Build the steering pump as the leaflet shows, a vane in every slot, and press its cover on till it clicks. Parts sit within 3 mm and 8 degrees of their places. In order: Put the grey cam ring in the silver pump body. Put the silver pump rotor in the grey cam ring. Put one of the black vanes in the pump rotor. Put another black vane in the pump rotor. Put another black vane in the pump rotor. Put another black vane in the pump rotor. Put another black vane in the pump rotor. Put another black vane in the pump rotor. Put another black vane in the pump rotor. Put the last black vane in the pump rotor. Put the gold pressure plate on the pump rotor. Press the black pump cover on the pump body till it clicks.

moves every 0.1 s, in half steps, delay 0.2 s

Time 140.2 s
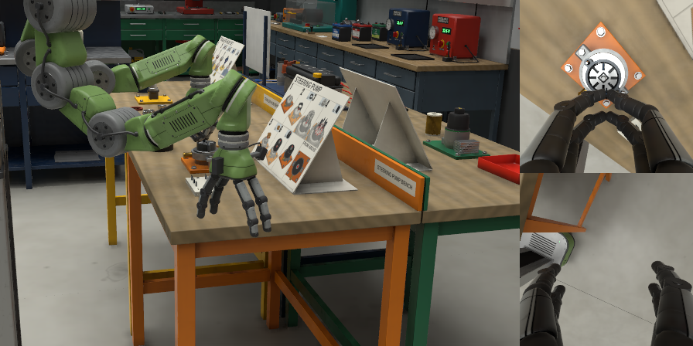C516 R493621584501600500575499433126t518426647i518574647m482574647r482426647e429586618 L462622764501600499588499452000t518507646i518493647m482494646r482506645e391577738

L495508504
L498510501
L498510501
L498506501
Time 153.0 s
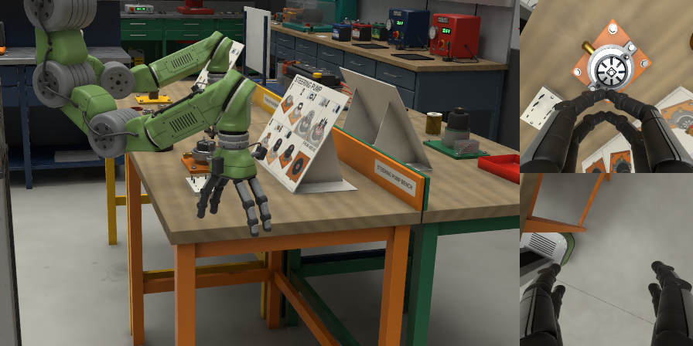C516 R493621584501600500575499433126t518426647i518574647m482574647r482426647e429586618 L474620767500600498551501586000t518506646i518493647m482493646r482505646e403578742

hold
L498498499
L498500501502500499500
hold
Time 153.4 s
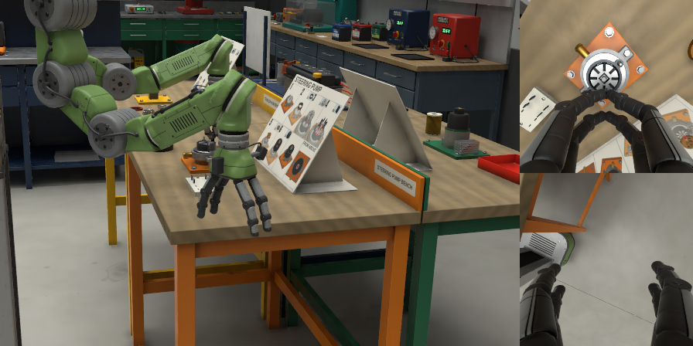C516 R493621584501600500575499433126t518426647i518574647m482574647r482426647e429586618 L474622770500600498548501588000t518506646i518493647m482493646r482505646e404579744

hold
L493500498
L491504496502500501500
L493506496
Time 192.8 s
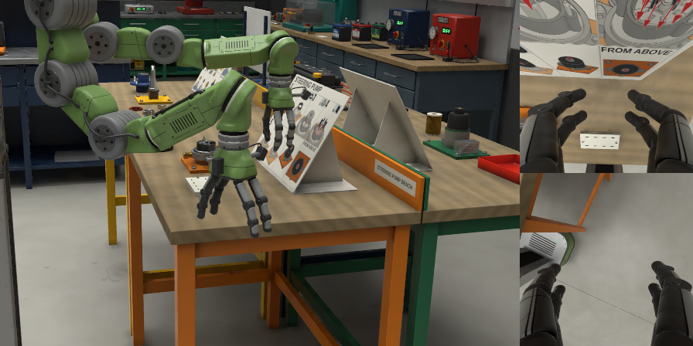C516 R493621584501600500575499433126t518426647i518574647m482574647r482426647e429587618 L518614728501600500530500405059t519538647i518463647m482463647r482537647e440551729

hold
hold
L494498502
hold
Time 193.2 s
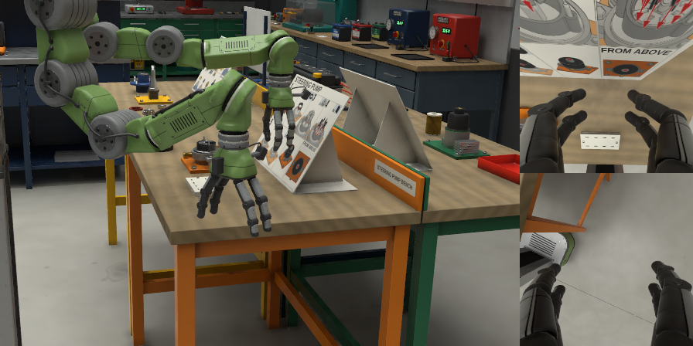C516 R493621584501600500575499433126t518426647i518574647m482574647r482426647e429587618 L518614728501600499530499405059t519538647i518463647m482463647r482537647e440551729

hold
hold
B499502500
B495510500
B488522500
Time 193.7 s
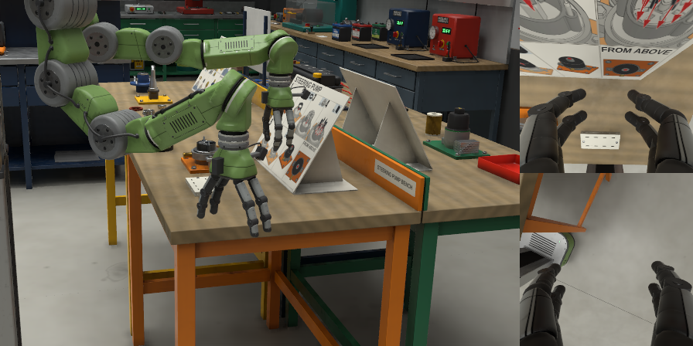C516 R493621584501600500575499433126t518426647i518574647m482574647r482426647e429587618 L518614729501600499530499405059t519538647i518463647m482463647r482537647e440551729

L491496507 B482535500
B477544500
B474552500
B471557499
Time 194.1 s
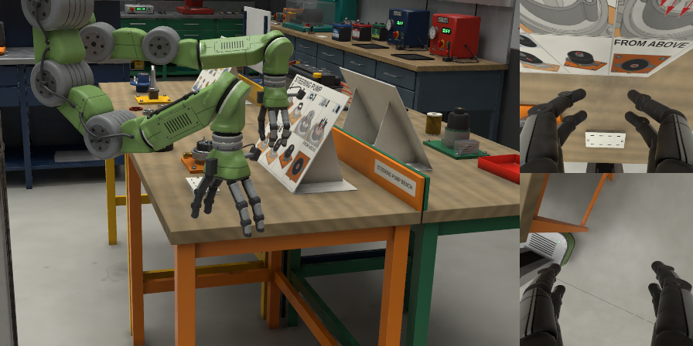C516 R488622589500600501575500433126t518426647i518574647m482574647r482426647e422587624 L513614734500600500530500405059t519538647i518463647m482463647r482537647e433551736

B470559499
B470559499
B472555500
B475549500
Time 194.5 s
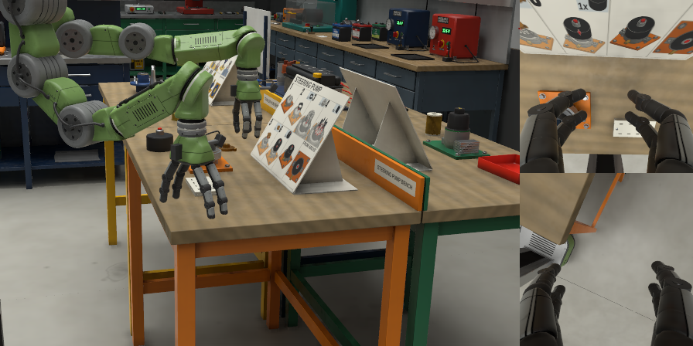C516 R466621611501600500575499433126t518426647i518574647m482574647r482426647e400587647 L492614756501600499530499405059t519538647i518463647m482463647r482537647e411551759

B478542500
B484532500
B489520500
hold
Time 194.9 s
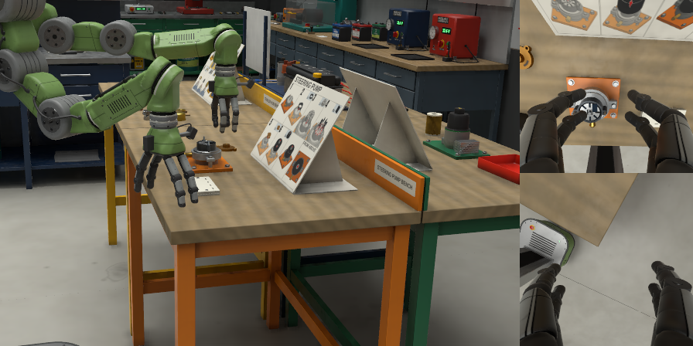C516 R451620627501600500574499433126t518426647i518574647m482574647r482426647e386587661 L476614771501600499530499405059t519538647i518463647m482463647r482537647e398551773

L504502491501500502500
L504500491
hold
hold
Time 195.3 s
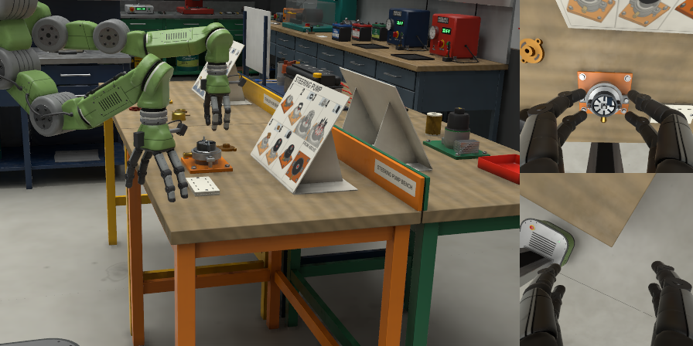C516 R448621629501600500574499433126t518426647i518574647m482574647r482426647e385587663 L474614774500600499530499405059t519538647i518463647m482463647r482537647e396550774

hold
L491496507
hold
hold
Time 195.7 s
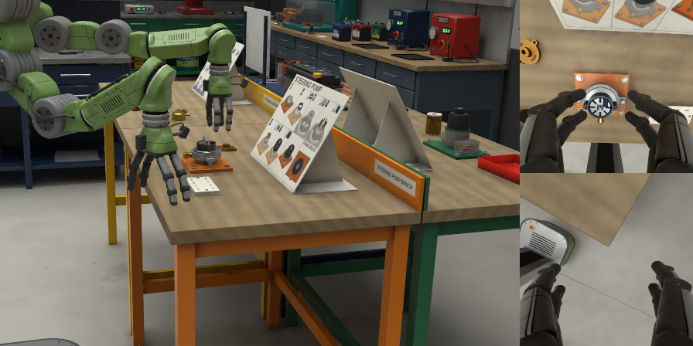C516 R448621629501600500574499433126t518426647i518574647m482574647r482426647e384587663 L474614774500600499530499405059t519538647i518463647m482463647r482537647e396551774

hold
L498502501
L498518501
L499532502
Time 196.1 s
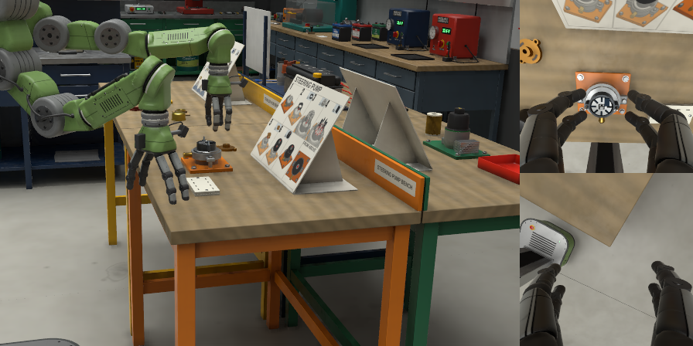C516 R449621628501600500574500433126t518426647i518574647m482574647r482426647e385587663 L474614773500600499530499405059t519538647i518463647m482463647r482537647e396551774

L499526502
hold
hold
hold
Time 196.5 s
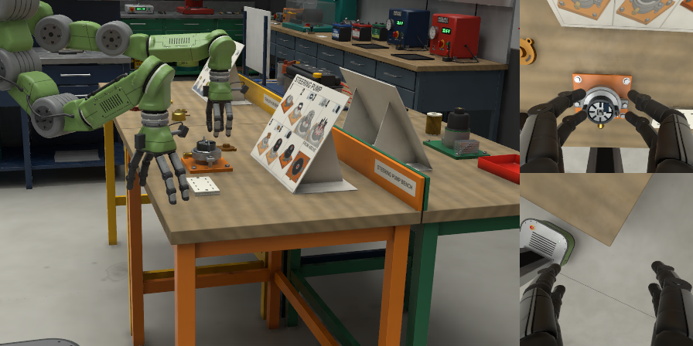C516 R448621629501600500574499433126t518426647i518574647m482574647r482426647e385587663 L475619773500600499530499405059t519538647i518463647m482463647r482537647e397552774

hold
Lt500505501i500495501m500495501r500506501
Lt500517503i500483503m500483503r500517503
Lt500528501i500471501m500471501r500529501
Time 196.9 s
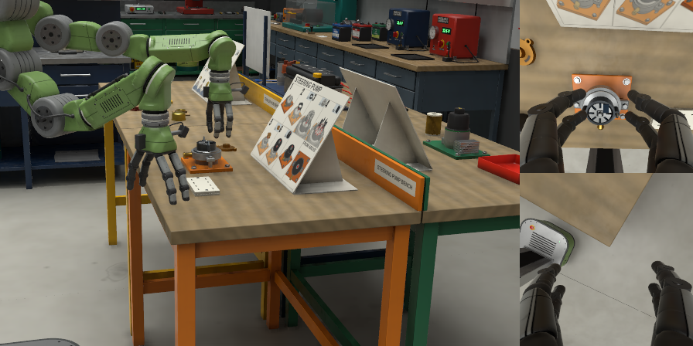C516 R449621628501600500574500433126t518426647i518574647m482574647r482426647e385587663 L475619773500600499530499405059t519538647i518462647m482462647r482537647e397552774

Lt500527500i500470499m500470499r500530499
Lt500519497i500479497m500479497r500521497
Lt500510498
hold
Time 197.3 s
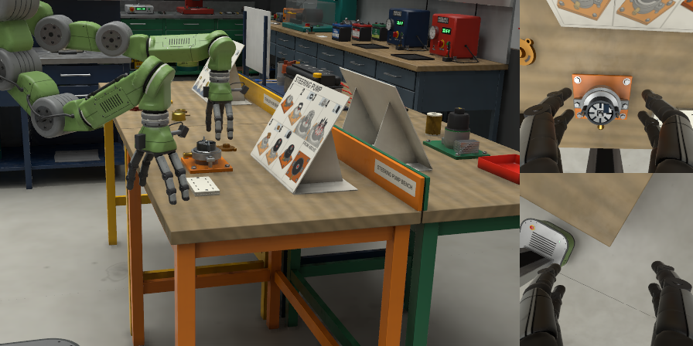C516 R448621629501600500574499433126t518426647i518574647m482574647r482426647e385587663 L475619773500600499530499405112t519564649i518436649m482436649r482564649e397552774

hold
Lt500494500i500503500m500503500r500497500
Lt500487500i500508500m500508500r500492500
Li500512500m500512500r500489500
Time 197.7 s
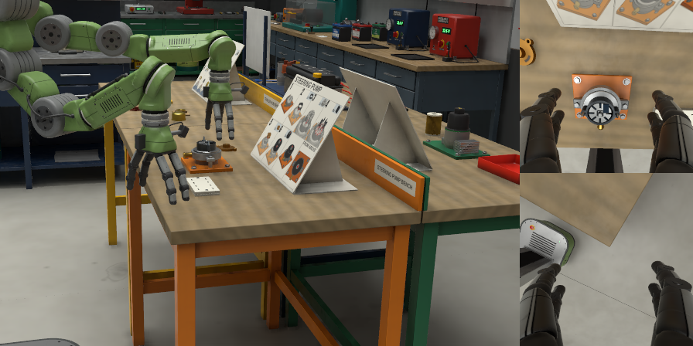C516 R448621629501600500574499433126t518426647i518574647m482574647r482426647e385587663 L475619773500600499530499405126t519574647i518426647m482426647r482574647e397552774

Lt500491500i500511500m500511500r500489500
Lt500494500i500511500m500511500r500490500
Lt500495500i500511500m500511500r500490500
Lt500496500i500511500m500511500r500490500
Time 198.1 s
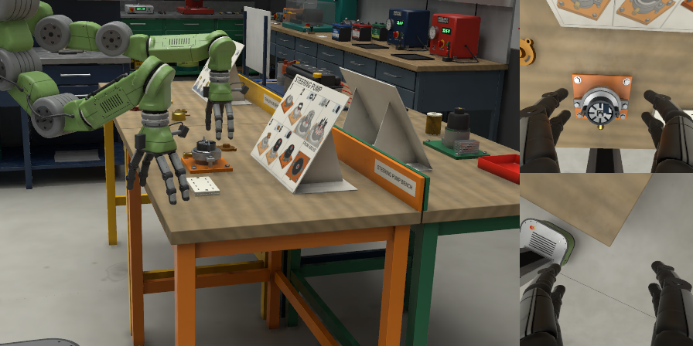C516 R448621629501600500574499433126t518426647i518574647m482574647r482426647e385587663 L475619773500600499530499405105t519560647i518439647m482439647r482561647e397552774

Lt500495500i500511500m500511500r500490500
Lt500493500i500511496m500511496r500490499
Lt500492499i500511491m500511491r500489494
Lt500492500i500512486m500512486r500489490
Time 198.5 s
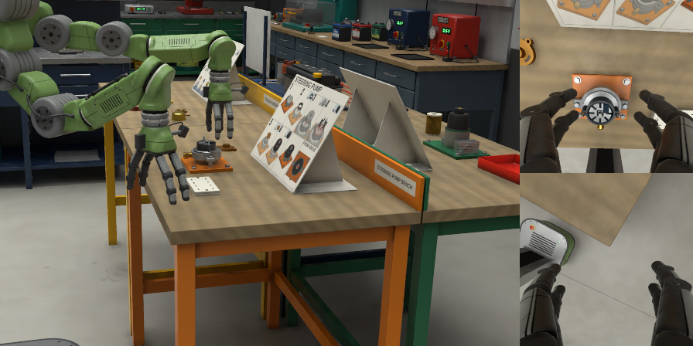C516 R448621629501600500574499433126t518426647i518574647m482574647r482426647e385587663 L475619773500600499530499405085t519553647i518453647m482453647r482549647e397552774

Lt500492496i500511487m500511487r500488485
Lt500491493i500511492m500511492r500489489
Lt500491489i500510497m500510497r500490493
Lt500488487i500510499m500511499r500490498
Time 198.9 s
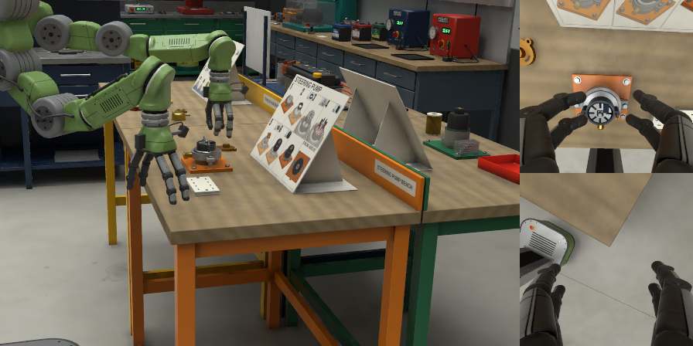C516 R448621629501600500574499433126t518426647i518574647m482574647r482426647e385587663 L475619773500600499530499405061t519544646i518467634m482467634r482535637e397552774

Lt500490491i500512500m500512500r500489500
Lt500492495i500505500m500505500r500489500
Lt500494499i500505500m500505500r500495500
Lt500495500r500496500
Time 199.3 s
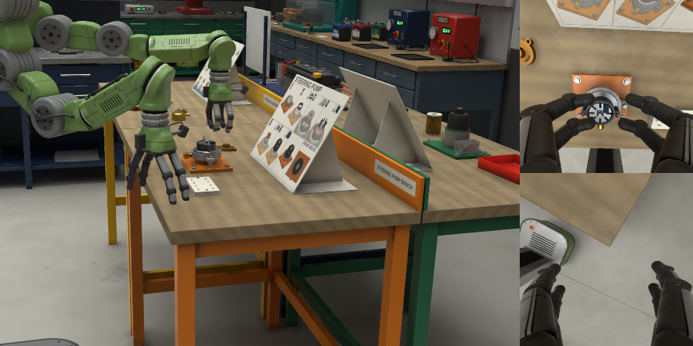C516 R448621629501600500574499433126t518426647i518574647m482574647r482426647e385587663 L475619773500600499530499405032t519529631i518481631m482481631r482521631e397552774

Lt500494500r500498500
Lt500493500
Lt500494500
Lt500497500
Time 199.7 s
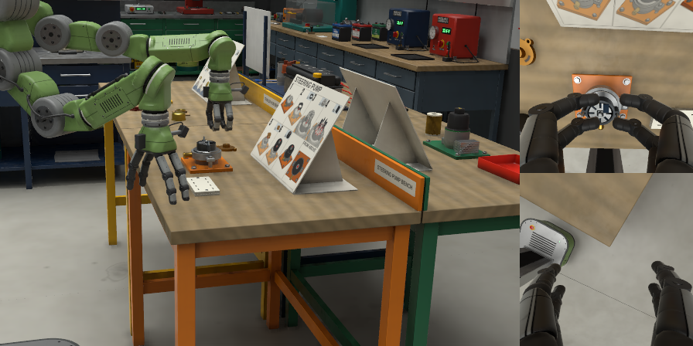C516 R448621629501600500574499433126t518426647i518574647m482574647r482426647e385587663 L475619773500600499530499405022t519522631i518484631m482484631r482516631e397552774

Lt500498499i500505498m500505498r500495498
L496500501t500498500i500501500m500499500r500500499
L496512501500498500500m500499500r500501500
L496526501i500498501
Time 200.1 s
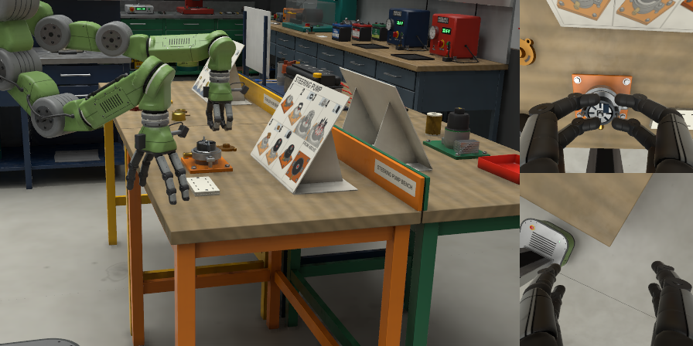C516 R448621629501600500574499433126t518426647i518574647m482574647r482426647e385587663 L475619773500600499530499405015t519517630i518486630m482486630r482514630e397552774

L496532501502498499500
L496530499502498499500
L496526499
L496522501
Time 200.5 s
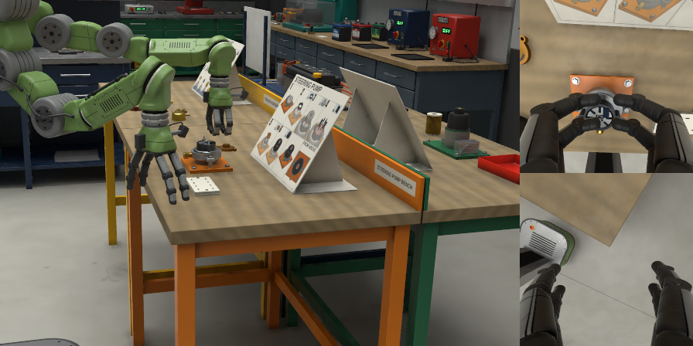C516 R448621629501600500574499433126t518426647i518574647m482574647r482426647e385587663 L475624773500600500532500405015t519516631i518485630m482485630r482515630e397554774

L496512501
hold
L496498501
hold
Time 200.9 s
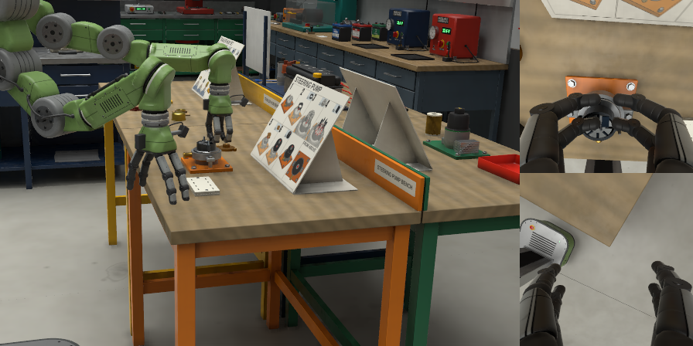C516 R448621629501600500574499433126t518426647i518574647m482574647r482426647e385587663 L475628773500600500532500405015t519516631i518485631m482485630r482515630e398555774

hold
hold
hold
L495498504
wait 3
L498498501
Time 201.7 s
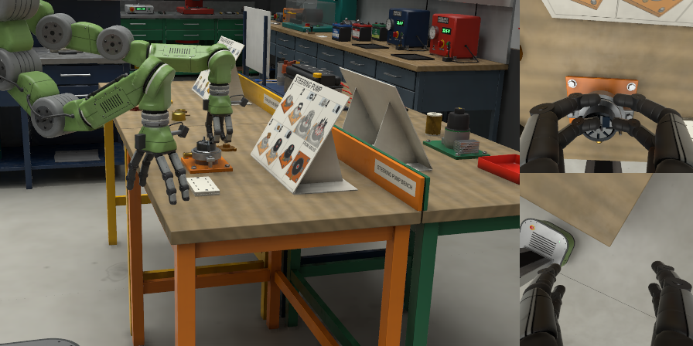C516 R448621629501600500574499433126t518426647i518574647m482574647r482426647e385587663 L475628773500600500532500405015t519516631i518485631m482485630r482515630e397555774

L498500501
hold
hold
hold
Lt500496500i500503500m500502500r500497500
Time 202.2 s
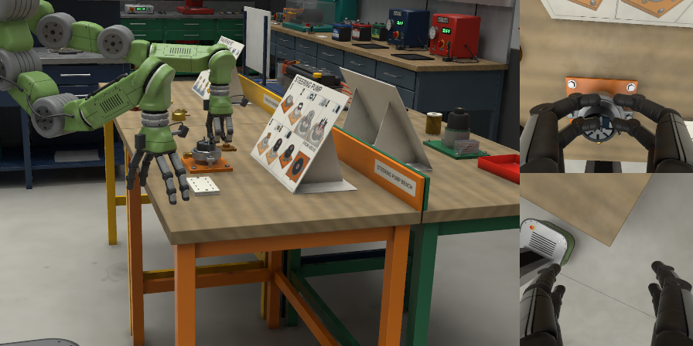C516 R449621629501600500574499433126t518426647i518574647m482574647r482426647e385587663 L475629773500600500532500405015t519516631i518485631m482485630r482515630e398555774

Lt500494500i500505500m500504500r500495500
Lm500504500
Lt500496500i500505500m500504500r500495500
Lt500497500i500505500m500504500r500495500
Lt500497500i500505500m500504500r500495500
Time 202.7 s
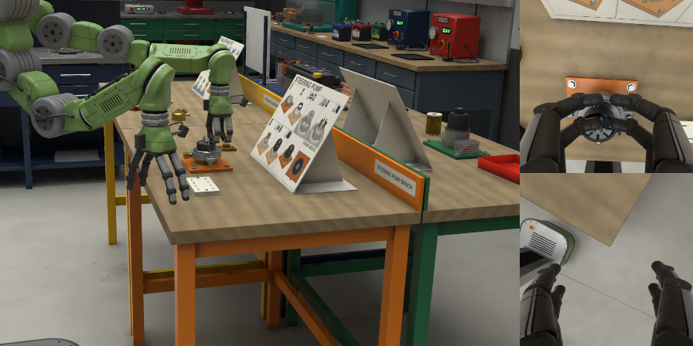C516 R448621629501600500574499433126t518426647i518574647m482574647r482426647e385587663 L475629773500600500532500405005t519510631i518489631m482488630r482511630e398555774

Lt500496500i500505500m500505500r500495500
Lt500496500r500501500
Lt500500499i500502499m500501500r500499499
L496492501t500497497i500506496m500504498r500494497
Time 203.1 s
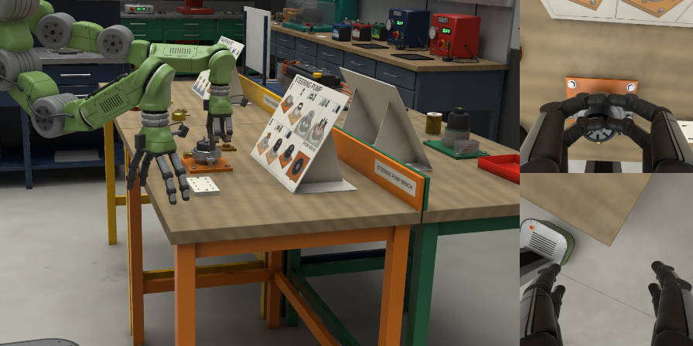C516 R448621629501600500574499433126t518426647i518574647m482574647r482426647e385587663 L475629773500600500532500405000t519507631i518494631m482493630r482507631e398555774

L496482501t500496497i500507496m500505498r500492497
L496476501m500505498r500493497
L496476501m500505497
L494484502m500505497
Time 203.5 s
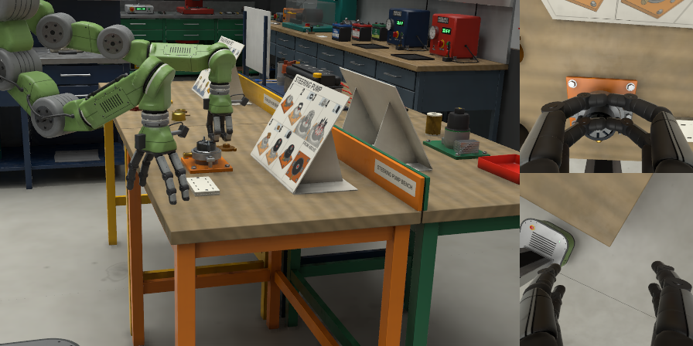C516 R449621629501600500574499433126t518426647i518574647m482574647r482426647e385587663 L475627773500600500532500405000t519506631i518495631m482493630r482505631e397554774

hold
hold
hold
Lt500498498i500505497m500504498r500496497
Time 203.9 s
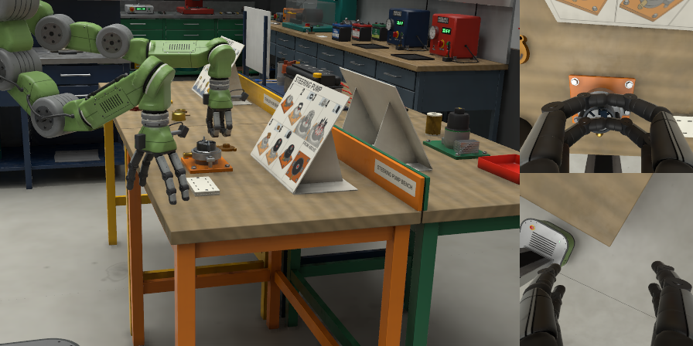C516 R449621629501600500574499433126t518426647i518574647m482574647r482426647e385587663 L475624773500600500532500405000t519506631i518495631m482494630r482505631e397554774

Lt500502499i500499499m500499499r500501499
Lt500507500i500493500m500493500r500507500
Lt500508500i500491500m500492500r500509500
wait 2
Li500498500
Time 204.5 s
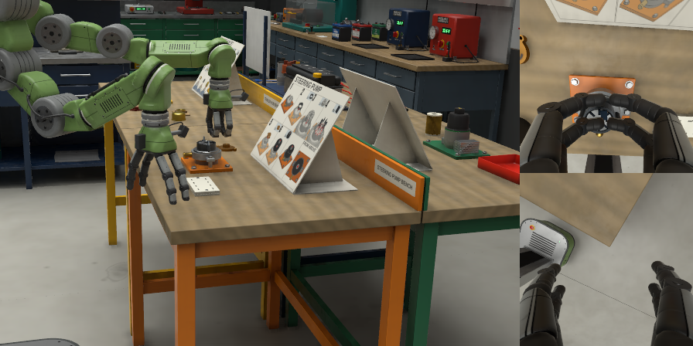C516 R448621629501600500574499433126t518426647i518574647m482574647r482426647e385587663 L475624773500600500532500405009t519514631i518488630m482487630r482512630e397554774

hold
L495504504500494500500
L494514508500484500500
L493522510500482500500
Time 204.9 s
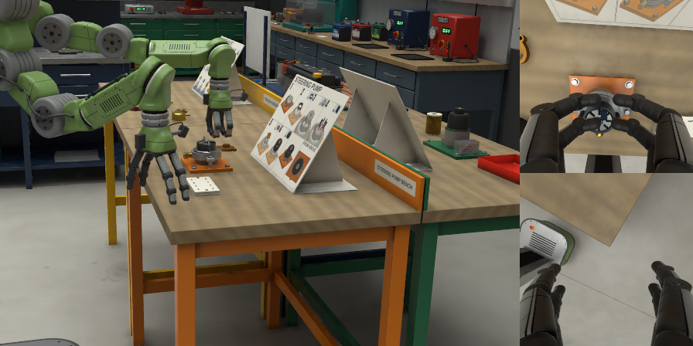C516 R448621629501600500574499433126t518426647i518574647m482574647r482426647e385587663 L475624773500600500532500405014t519515631i518485630m482485630r482515631e397554774

L494522508
L495516504
hold
hold
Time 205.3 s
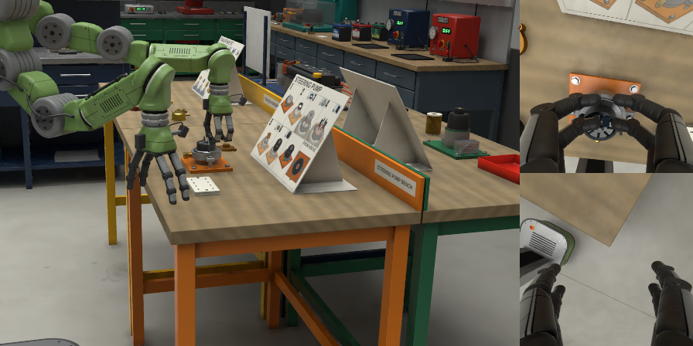C516 R449621629501600500574499433126t518426647i518574647m482574647r482426647e385587663 L474629775500600500541500409014t519515631i518485630m482485630r482515630e397556775

hold
Lt500494500i500505500m500504500r500496500
hold
Li500505500m500504500r500495500
Lt500496500i500505500m500504500r500496500
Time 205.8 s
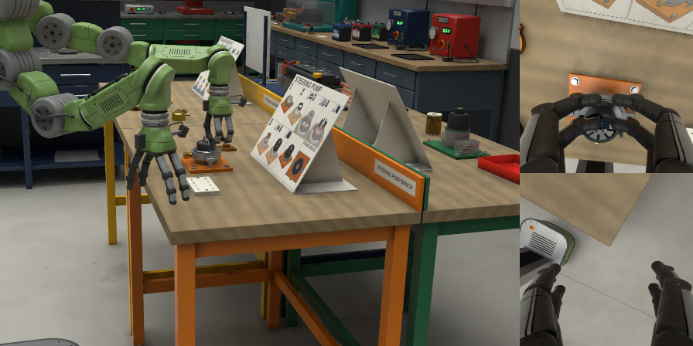C516 R448621629501600500574499433126t518426647i518574647m482574647r482426647e385587663 L474629775500600500540500409007t519511631i518488631m482488630r482512630e397556775

Li500505500m500502500r500500501
Lt500497500i500505500m500499500
L496500501i500501500m500501500r500499500
Lt500499499i500503498m500504498r500496498
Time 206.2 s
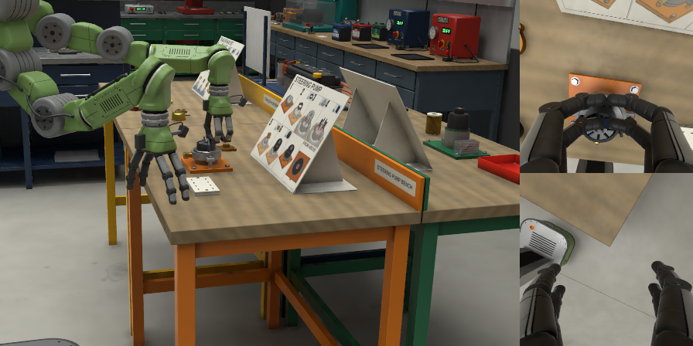C516 R448621629501600500574499433126t518426647i518574647m482574647r482426647e385587663 L474629775500600500540500409000t519508631i518493631m482489631r482511631e397556775

Lt500498497i500504496m500506497r500494497
hold
L496496501
L496488501t500499499i500503498
L496480501
L496474501
L494478502
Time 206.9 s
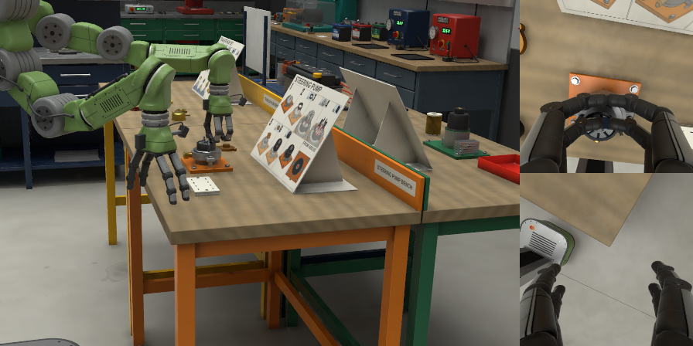C516 R449621629501600500574499433126t518426647i518574647m482574647r482426647e385587663 L474627775500600500540500409000t519507629i518494629m482489631r482511631e397555775

hold
hold
hold
L498486501501500496500
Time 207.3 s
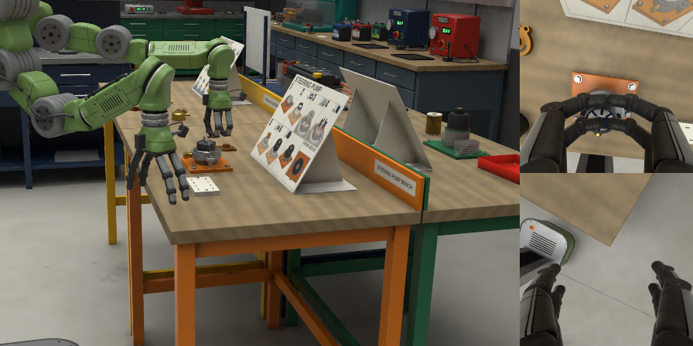C516 R448621629501600500574499433126t518426647i518574647m482574647r482426647e385587663 L474625775500600500540500409000t519507629i518494629m482489631r482511631e397555775

L496476501505500488500
L494476500509500479500
L489484497513502471500
L488488495515504467500
